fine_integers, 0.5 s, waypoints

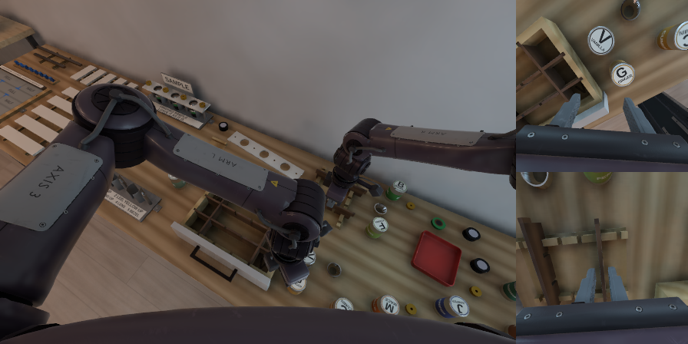R 497 -238 63, -1 0 -100, -86 50 1, 19. L 279 -61 131, 0 1 -100, -92 -38 0, 66. Base. Head 0 55. Camera 129 -3 751, 57 0 -82, 0 -100 0
49710,-23757,6318,15621,-27228,-103,1913,27909,-6063,13137,-26110,17404,105,6643,0,0,0,-26,9579

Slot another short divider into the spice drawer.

49726,-23743,3677,15634,-27243,-90,1913,27908,-6064,13138,-26110,17404,106,6643,1,1,-3,-40,9559
